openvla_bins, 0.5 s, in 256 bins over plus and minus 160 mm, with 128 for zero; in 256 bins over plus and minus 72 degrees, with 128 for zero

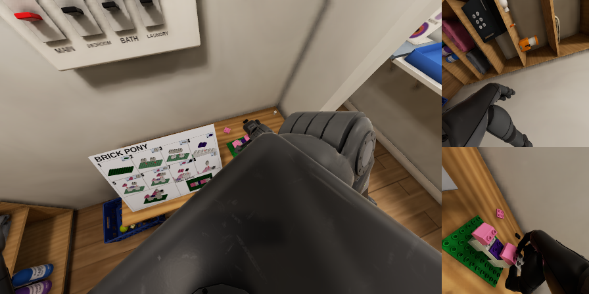R 159 -54 742, 36 29 89, -43 -79 43, 18, tips 17 24 106, 17 68 108, 7 45 62, -10 42 56, -22 41 51. L -634 75 309, -52 -81 27, 81 -57 -15, 96, tips 15 12 123, 21 -106 124, 4 -106 125, -13 -107 122, -28 -104 102. Base. Head -44 62. Camera 1437, 0 -47 -88

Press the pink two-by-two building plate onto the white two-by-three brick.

128 124 120 128 128 128 70 127 123 129 127 135 128 128 127 135 128 128 131 127 127 132 128 128 128 128 128 128 255 128 128 128 128 128 128 128 128 128 128 128 128 128 128 128 128 128 128 128 128
